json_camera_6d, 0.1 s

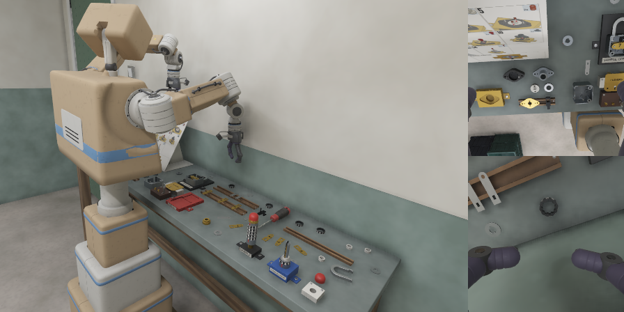R 2 22 1302, -1 94 34, -39 -32 86, 42, tips 0 -30 130, 0 29 131. L -299 -236 1393, -8 95 32, 71 27 -65, 126, tips 0 75 146, 0 -74 147. Base. Camera 569, 7 -95 -32
{"right": {"position": [0.002, 0.022, 1.302], "rotation": [-0.921, 0.126, -0.368, -0.389, -0.321, 0.864], "gripper": 0.042, "thumb": [0.000, -0.030, 0.130], "index": [0.000, 0.029, 0.131]}, "left": {"position": [-0.299, -0.236, 1.393], "rotation": [0.703, -0.175, 0.689, 0.707, 0.275, -0.652], "gripper": 0.126, "thumb": [0.000, 0.075, 0.146], "index": [0.000, -0.074, 0.147]}, "base": [0.000, 0.000, 0.000]}

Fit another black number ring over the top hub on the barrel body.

{"right": {"position": [-0.001, 0.054, 1.313], "rotation": [-0.922, 0.125, -0.367, -0.388, -0.320, 0.864], "gripper": 0.042, "thumb": [0.000, -0.030, 0.130], "index": [0.000, 0.029, 0.131]}, "left": {"position": [-0.299, -0.236, 1.395], "rotation": [0.702, -0.174, 0.690, 0.708, 0.275, -0.651], "gripper": 0.126, "thumb": [0.000, 0.075, 0.146], "index": [0.000, -0.074, 0.147]}, "base": [0.000, 0.000, 0.000]}
